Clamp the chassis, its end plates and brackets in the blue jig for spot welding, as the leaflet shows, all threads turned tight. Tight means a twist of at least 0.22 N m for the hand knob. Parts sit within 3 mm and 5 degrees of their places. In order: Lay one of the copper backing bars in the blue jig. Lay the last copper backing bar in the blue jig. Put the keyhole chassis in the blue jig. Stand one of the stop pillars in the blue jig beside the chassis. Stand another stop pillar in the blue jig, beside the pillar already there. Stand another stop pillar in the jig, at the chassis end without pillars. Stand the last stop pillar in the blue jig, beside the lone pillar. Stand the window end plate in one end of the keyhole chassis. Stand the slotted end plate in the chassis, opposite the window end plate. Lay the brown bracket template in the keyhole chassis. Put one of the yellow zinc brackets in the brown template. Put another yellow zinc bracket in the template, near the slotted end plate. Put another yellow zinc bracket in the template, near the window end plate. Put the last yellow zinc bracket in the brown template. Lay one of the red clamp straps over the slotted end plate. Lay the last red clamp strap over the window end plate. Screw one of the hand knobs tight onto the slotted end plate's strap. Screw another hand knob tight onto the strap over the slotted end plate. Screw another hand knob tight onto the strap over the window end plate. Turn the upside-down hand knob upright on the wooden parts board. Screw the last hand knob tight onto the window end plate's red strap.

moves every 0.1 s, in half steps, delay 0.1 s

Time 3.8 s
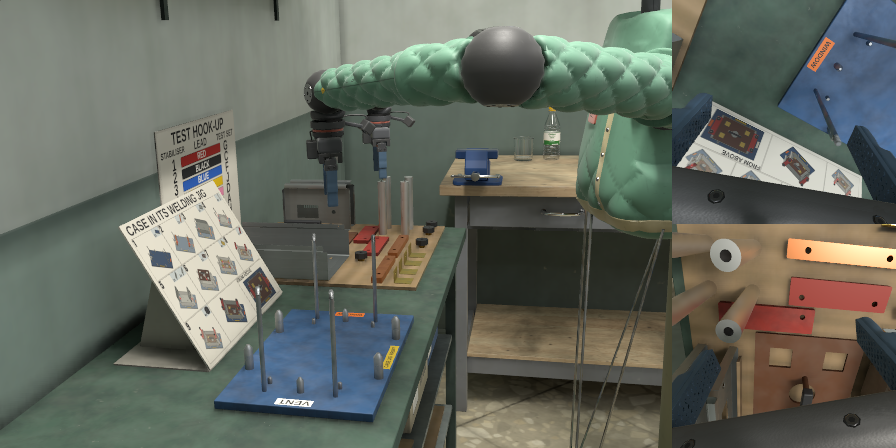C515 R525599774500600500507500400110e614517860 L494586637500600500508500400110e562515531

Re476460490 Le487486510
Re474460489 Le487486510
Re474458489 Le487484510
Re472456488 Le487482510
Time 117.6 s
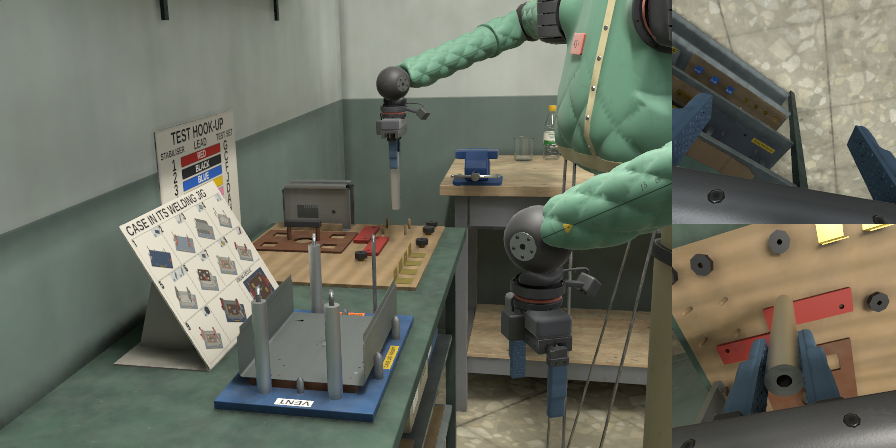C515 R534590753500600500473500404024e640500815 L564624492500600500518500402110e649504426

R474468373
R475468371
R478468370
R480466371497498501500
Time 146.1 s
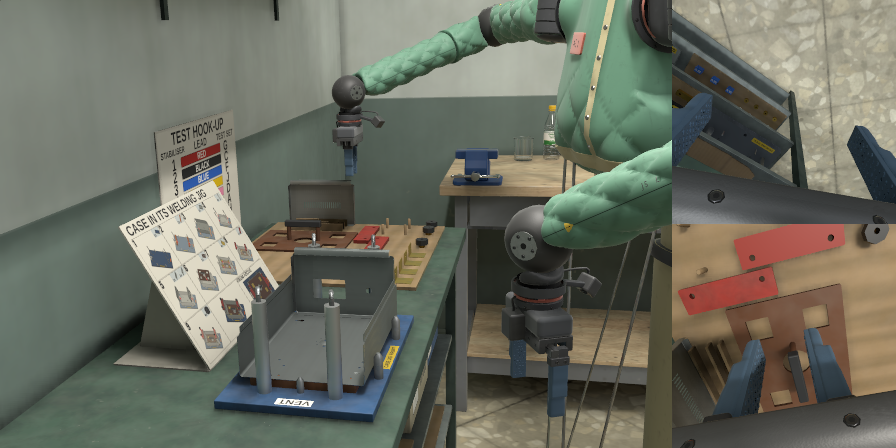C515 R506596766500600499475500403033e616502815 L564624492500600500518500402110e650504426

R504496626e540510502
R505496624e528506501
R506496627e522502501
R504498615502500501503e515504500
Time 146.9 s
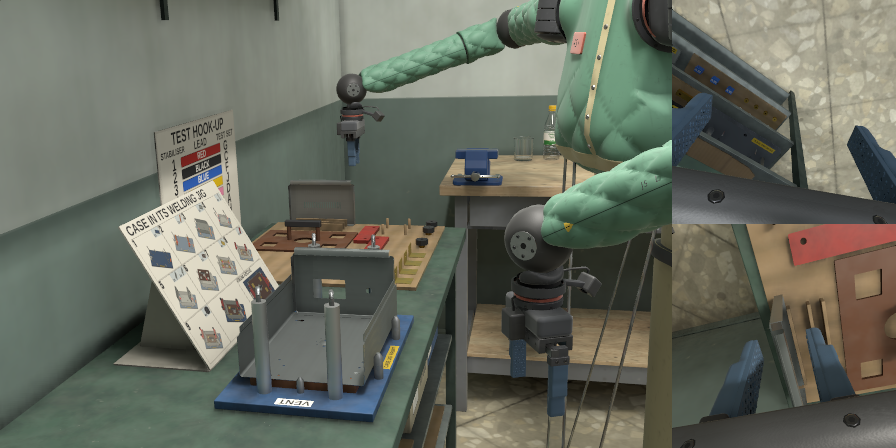C515 R508599813500600500476500403036e628504816 L564624492500600500518500402110e649504426

R503518499
R503504497
hold
hold
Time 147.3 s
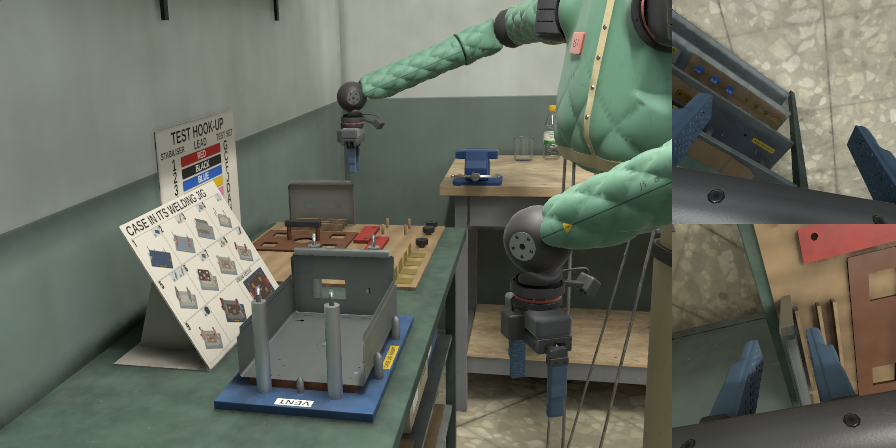C515 R508603815500600500475500403036e627503816 L564624492500600500518500402110e649504426

hold
hold
R501496494
hold
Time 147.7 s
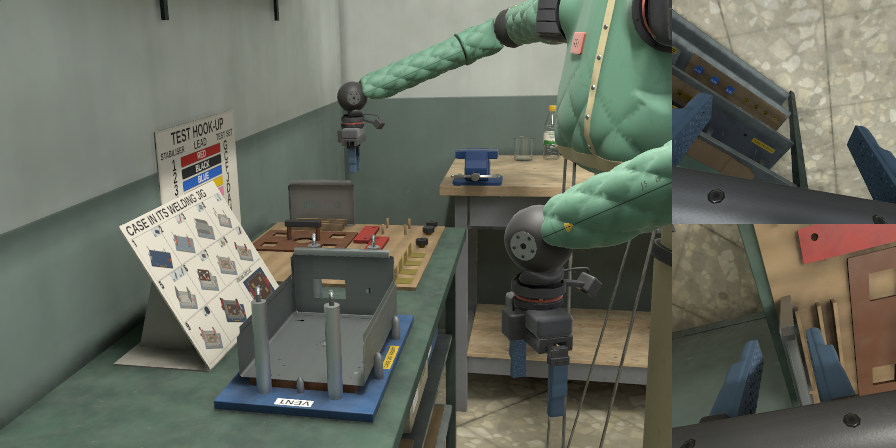C515 R508603814500600500475500403036e627503816 L564624492500600500518500402110e649504426

hold
hold
R488500503
R469504506
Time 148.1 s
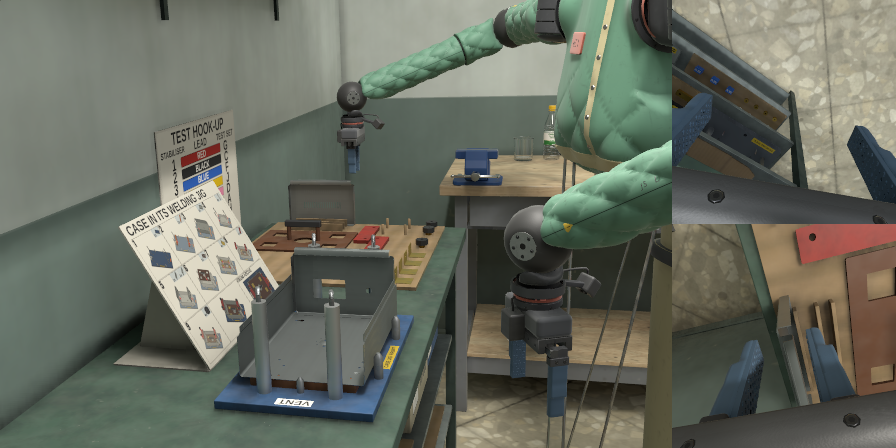C515 R508603814500600500475500403036e626503816 L564624492500600500518500402110e649504426

R443512510
R428518515
R419520517
R420526518
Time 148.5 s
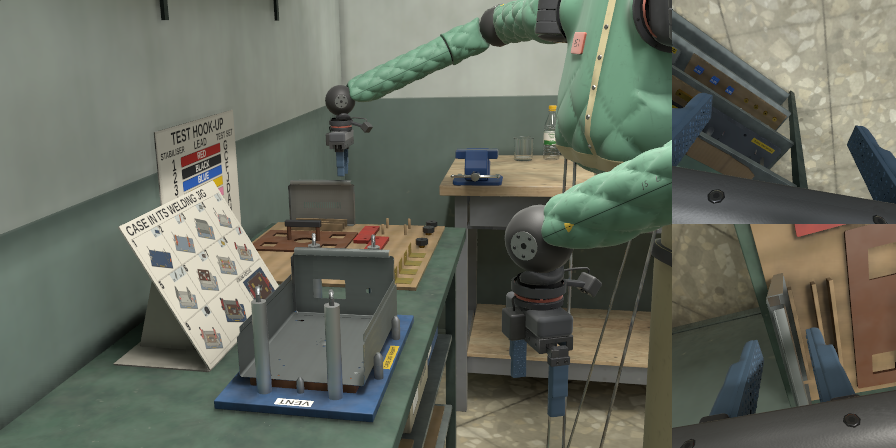C515 R499606816500600500475500403036e614502815 L564624492500600500518500402110e649504426

R440538513
R459550508
R482548505
R496536500
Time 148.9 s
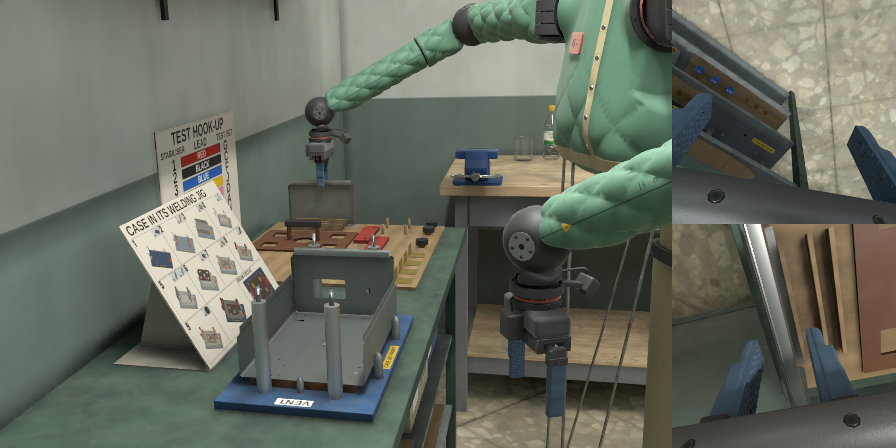C515 R483615820500600500475500403036e596501812 L564624492500600500518500402110e650504426

R503518499
hold
hold
R503496499500498500464
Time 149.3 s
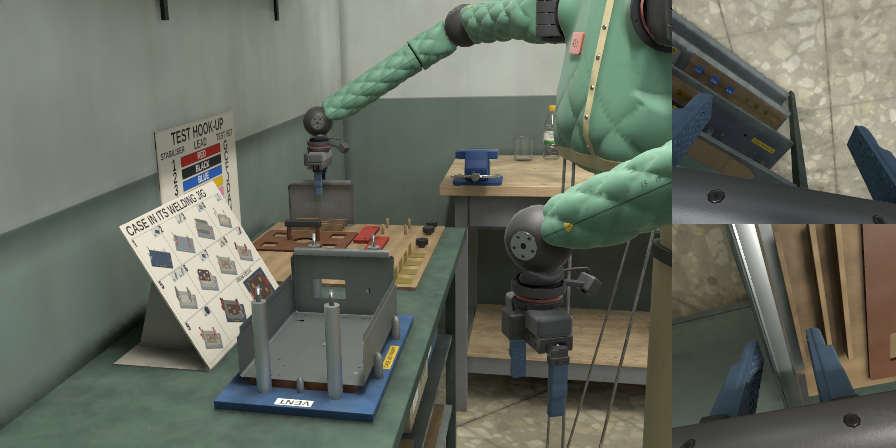C515 R482621820500600500475500403036e591501811 L564624492500600500518500402110e650504426

hold
R503496499500500500500
hold
hold
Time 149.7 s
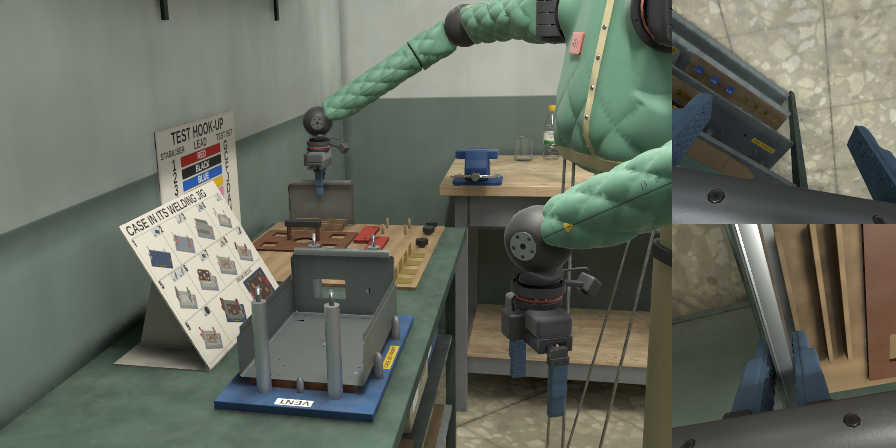C515 R482621820500600500476500403015e591501811 L564624492500600500518500402110e650504426

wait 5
R505494498
hold
hold
hold
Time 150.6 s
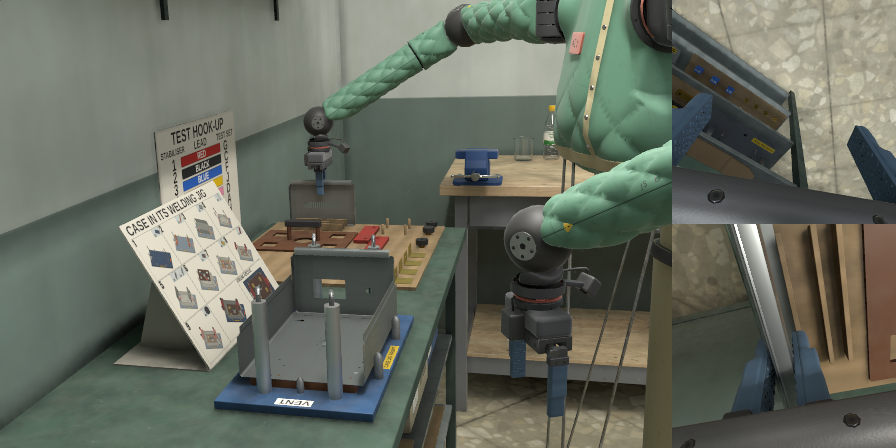C515 R483621821500600500476500403015e592501811 L564624492500600500518500402110e650504426

R501474498
R502452496
R503432484500496500500
R504424465500488500500
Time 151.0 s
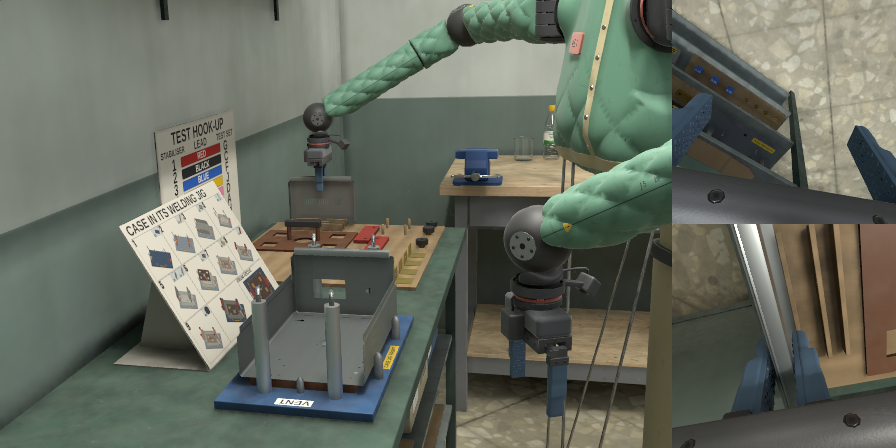C515 R482617821500600500476500403015e594501812 L564624492500600500518500402110e650504426

R504430430499478502500
R504448399500468500500
R503458382500462500500
R504462375498460499500
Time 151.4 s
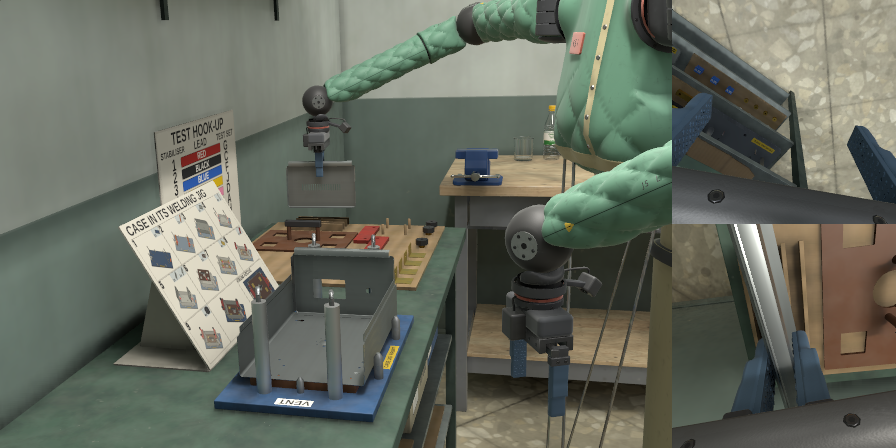C515 R483604807500600500491500400015e600500813 L564624492500600500518500402110e650504426

R505464373498460499500
R503464373500460500500
R506466372500460500500
R507466374500460500500
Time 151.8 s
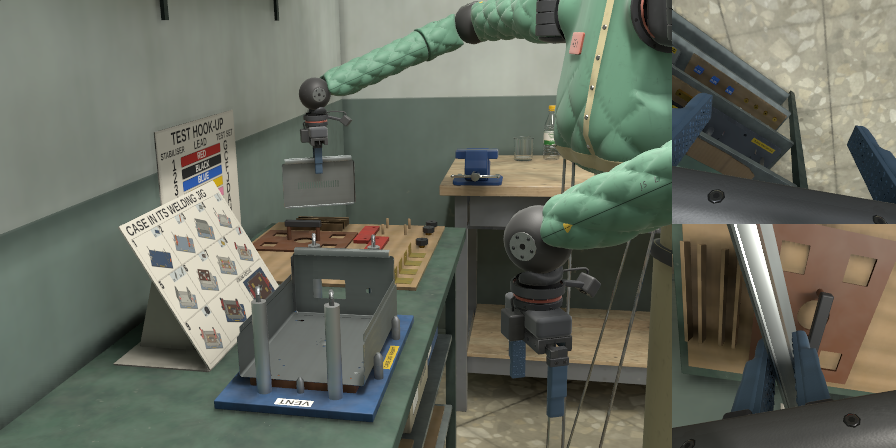C515 R482598785500600500516500401015e598499813 L564624492500600500518500402110e650504426

R506466370500458500500
R506466372500458500500
R504468371500458500500
R505466373500460500500e428488475 Le490502498
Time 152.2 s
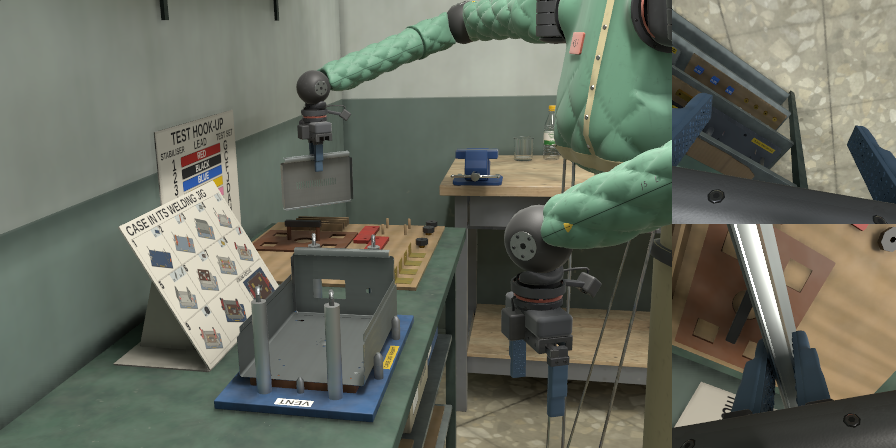C515 R482591755500600501548501412015e590499811 L564624492500600500518500402110e650504426

R505466373498460499500
R505462367498458499500
R507466368500458500500
R507470374500460500500e410484457 Le489502500
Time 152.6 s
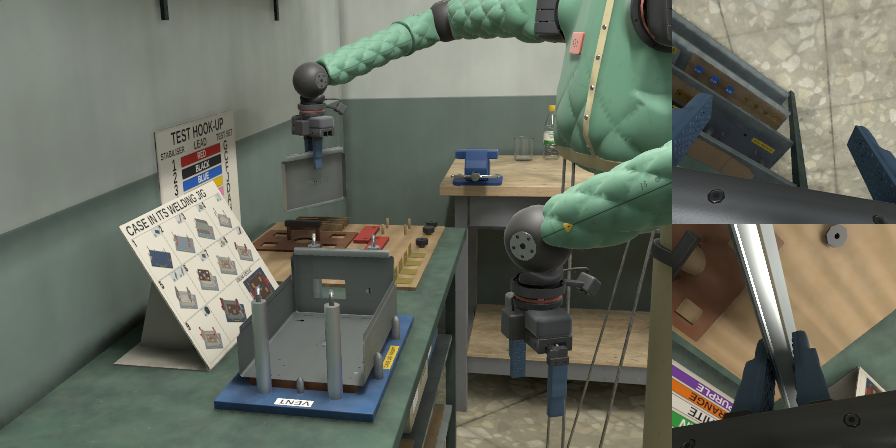C515 R482585728500600500572500430015e576497807 L564624492500600500518500402110e650504426

R506468372500460500500e404480450
R504466371500460500500e402480444
R506468372500458500500e401482437
R505466373500458500500e402480434
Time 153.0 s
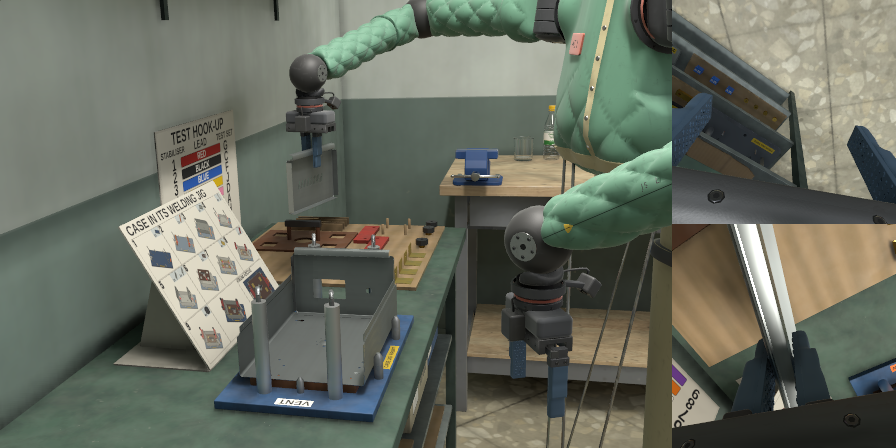C515 R482579702500600501589500453015e559494798 L564625492500600500518500402110e650504426

R507466374500458500500e403480427
R506468376498460499500e404480419
R506468372497460501500e404480410
R505468373499460502500e408480406
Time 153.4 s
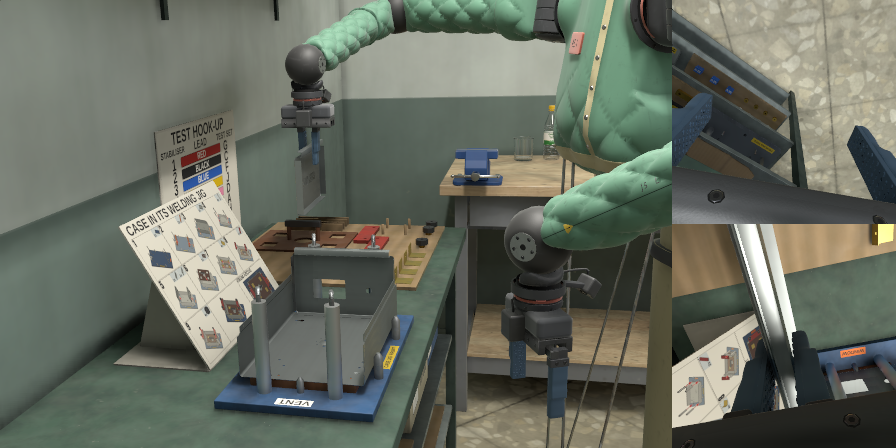C515 R482573675500600501598500482015e539489784 L564625491500600500518500402110e650504426

R506472376500458500500e412484401 Le489502500
R504476375500458500500e415484395
R505482373497458501500e419490391
R506492376497460501500e425500387
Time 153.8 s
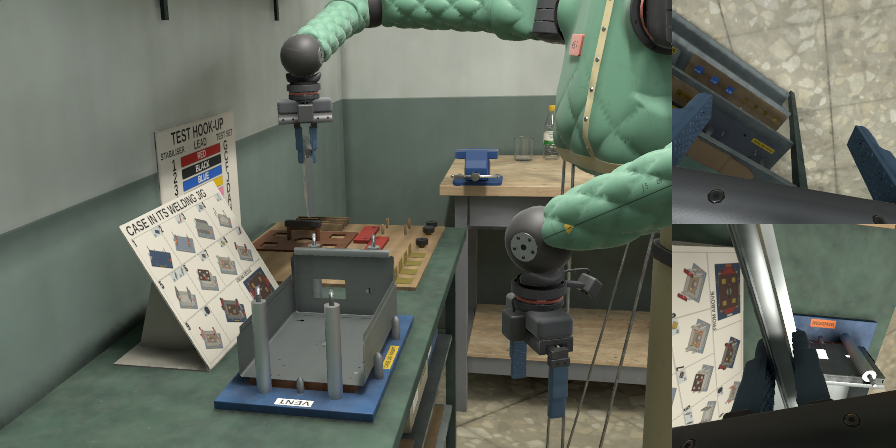C515 R482568648500600501599500513015e521485765 L564624491500600500518500402110e651504426

R506494376500460500500e428498379
R506496372500458500500e432502375
R504494375499458502500e442504377
R504494375497460501500e449504376
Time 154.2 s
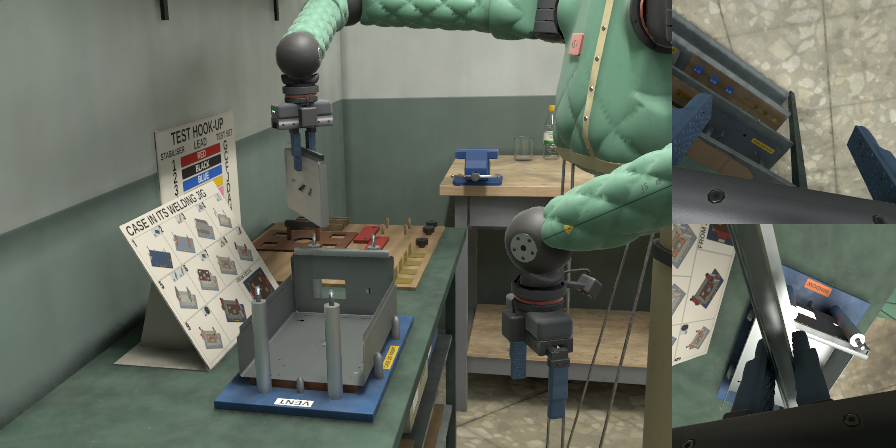C515 R482567621500600501591500542015e506484742 L564625491500600500518500402110e650504426

R506496376497460501500e455506372
R506496376499460502500e462508372
R506496376499458502500e468510368
R505496373500458500500e473518366
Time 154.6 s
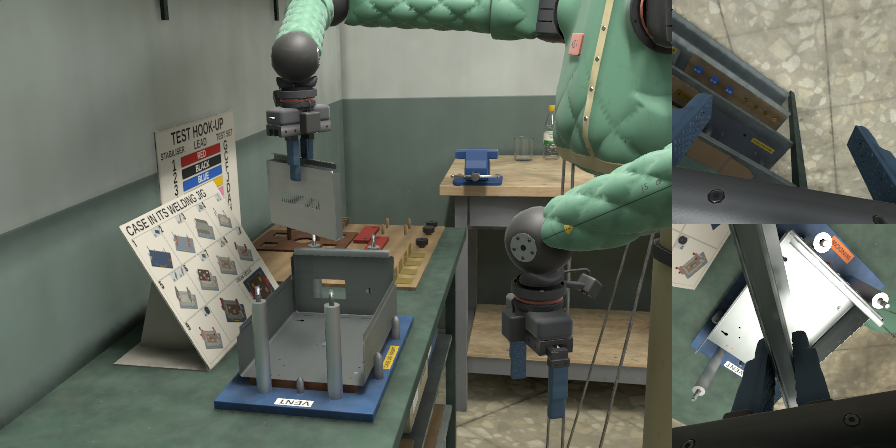C515 R481567594499600500575500567015e496484717 L564625491500600500518500402110e650504426

R505496373498458499500e480518365
R505496373497458501500e487514364
R504496375499458502500e494520364
R504496380499460502500e500522369
